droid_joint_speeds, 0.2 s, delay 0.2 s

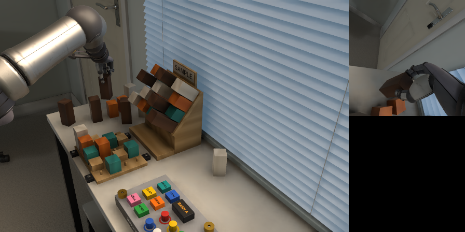R joints 110 -13 55 75 -88 -30 50, 490 249 850, 0 1 -100, 70 72 1, 31, tips 13 17 104, 20 60 105, 6 60 105, -8 34 52. Torso joints 707. Base. Camera 53 -878 1390, 48 71 -51, 83 -56 0

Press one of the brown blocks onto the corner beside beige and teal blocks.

[0.35, 0.73, 0.12, 0.86, 0.09, 0.01, -0.37, 0.79, 0.000, 0.000, 0.000, 0.000, 0.000, 0.000, 0.000, 0.000, 0.000, 0.000, 0.000, -0.006, -0.002, 0.000, 0.000, 0.00]
